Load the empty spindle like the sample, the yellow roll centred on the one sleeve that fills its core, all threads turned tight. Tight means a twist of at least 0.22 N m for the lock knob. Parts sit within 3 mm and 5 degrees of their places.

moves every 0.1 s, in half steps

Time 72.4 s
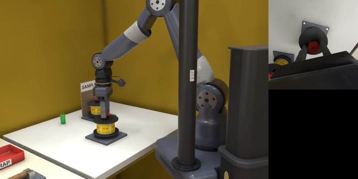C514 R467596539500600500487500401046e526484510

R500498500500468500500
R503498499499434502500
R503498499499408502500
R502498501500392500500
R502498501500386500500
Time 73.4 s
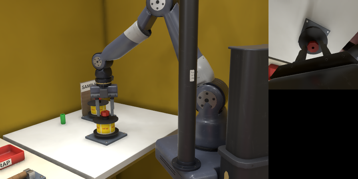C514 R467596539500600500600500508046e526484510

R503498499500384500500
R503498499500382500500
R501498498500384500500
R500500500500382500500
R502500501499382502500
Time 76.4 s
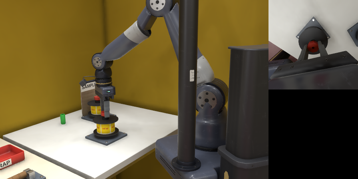C514 R467596539500600500467500594034e526484510

R503498499500616500500
R503498499500618500500
R503498499500618500500
R503498499500616500500
R503498499500618500500
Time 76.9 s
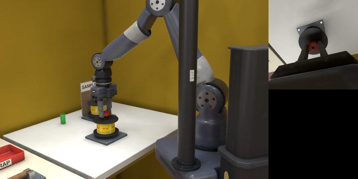C514 R467596539500600500570500571034e526484510

R503498499500618500500
R503498499500616500500
R503498499500616500500
R503498499500618500500
R503498499500618500500
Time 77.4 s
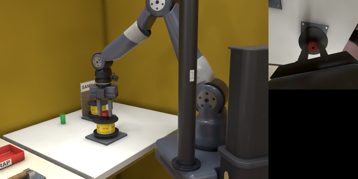C514 R466597539500600500595500468034e526484510

R503498499500618500500
R503498499500614500500
R503498499500616500500
R503498499500614500500
R503498499500602500500
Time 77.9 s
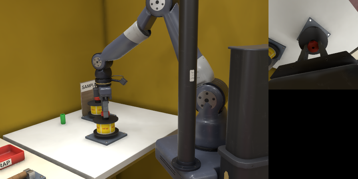C514 R466597539500600500516500401034e526484510

R503498499500582500500
R503498499500546500500
R503498499500516500500
hold
hold
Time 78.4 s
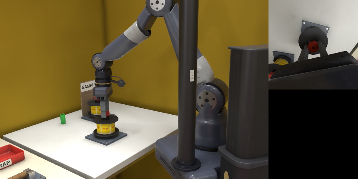C514 R466597539500600500487500401034e526484510

R503498499500500500512
hold
hold
hold
R503500499500482500500
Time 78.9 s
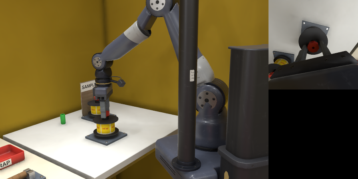C514 R467596539500600500488500401046e526484510

R503500499500450500500
R503498499500422500500
R502498501499404502500
R500498500499394502500
R503498499500392500500
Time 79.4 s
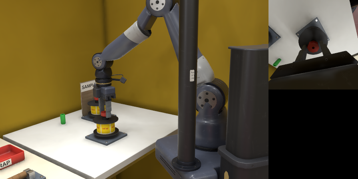C514 R467597539500600500557500418046e526484511

R503498499500392500500
R503500499500394500500
R502500501500392500500
R502498501500392500500
R503498499499392502500
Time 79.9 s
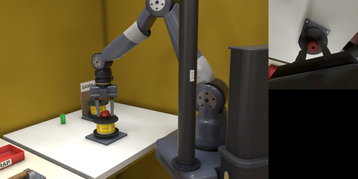C514 R467596539500600500599500517046e526485511

R503498499499392502500
R503500499502392501500
R502500501502392501500
R501498498500392500500
R503498499500392500500
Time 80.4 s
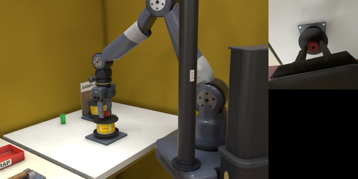C514 R466597539500600500536500593046e526484510

R503498499500392500500
R503498499500392500500
R502498501500390500500
R502500501500394500500
R503500499500392500500
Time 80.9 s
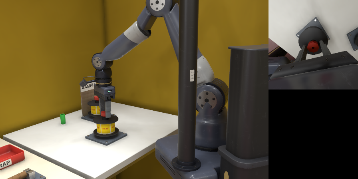C514 R467597539500600500439500580046e526484511

R503498499500392500500
R503498499500398500500
R502498501501412503500
R501500498501436503482
R503498499500470500500
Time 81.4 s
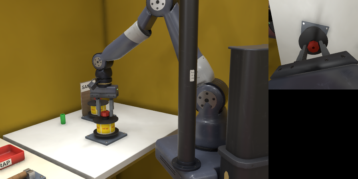C514 R467597539499600500401499514038e526484510

hold
hold
hold
hold
R503498499500520500490
R503498499500550500500
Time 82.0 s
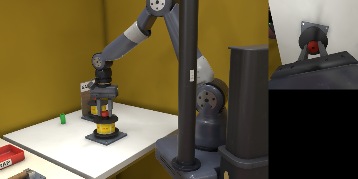C514 R466597539500600500402500518035e526484510

R503498499500580500500
R503498499500598500500
R503498499500608500500
R503500499500610500500
R503500499500610500500
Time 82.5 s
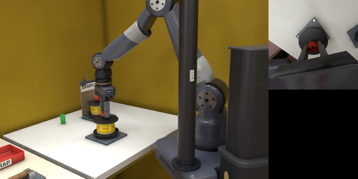C514 R466597539499600500463500593034e526484510

R503500499498612499500
R503500499498612499500
R503500499498610499500
R503500499498612499500
R503500499498610499500
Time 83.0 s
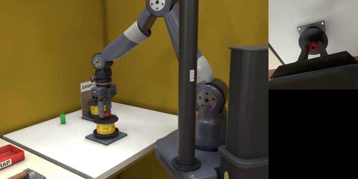C514 R466597539500600500555500584034e526484510

R503500499498610499500
R503500499498612499500
R503500499500612500500
R503500499500610500500
R503500499500606500500
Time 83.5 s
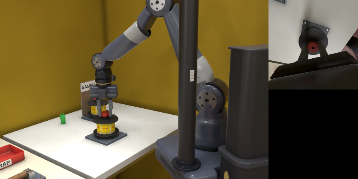C514 R466597539500600500599500484034e526485510

R503500499499594502500
R503500499499582502500
R503500499500566500500
R503500499500552500500
R503500499500538500500
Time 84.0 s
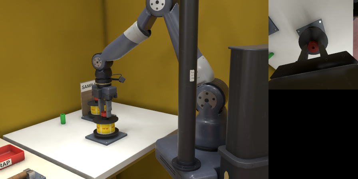C514 R467597539500600500571500430035e526484510

R503500499500524500500
R503500499500512500500
hold
hold
R503498499500504500518
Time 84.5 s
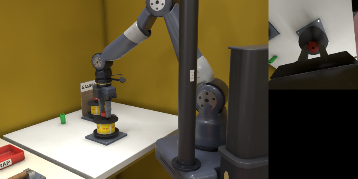C514 R467597539500600500566500425035e526484510

hold
hold
hold
R500492500500500500517
R501476498
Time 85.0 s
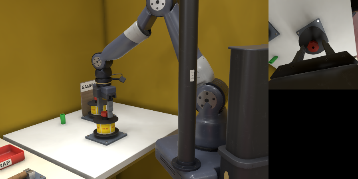C514 R467596539500600500565500424066e526484510

R503456499
R503436499
R502428501
R502428501
R502442501
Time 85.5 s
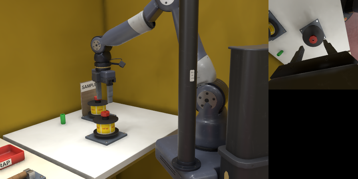C514 R467578539500600500565500424070e534480507

R503460499
R503478499
hold
R502498501
hold
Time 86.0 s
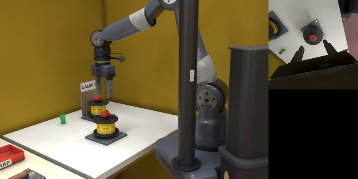C514 R467574539500600500565500424070e536479506

hold
hold
hold
hold
hold
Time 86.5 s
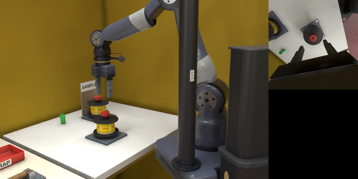C514 R467574539500600500565500424070e536479506

hold
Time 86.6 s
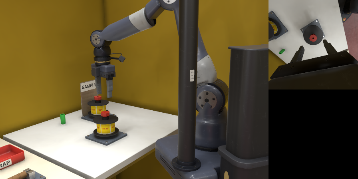C514 R467574539500600500565500424070e536479506

hold
hold
hold
R503498499
done
